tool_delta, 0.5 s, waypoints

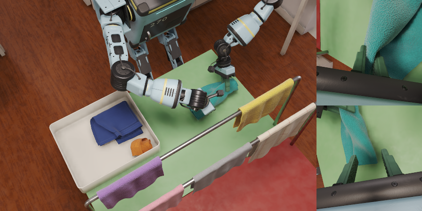R 162 1419 794, 30 87 38, 51 19 -84, 50. L 266 1512 931, 13 82 -55, -42 55 72, 14. Base. Camera 2372, -4 87 49, 100 4 0

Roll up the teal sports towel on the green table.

R515501496503497502511 L502485500533500506496 B500500500
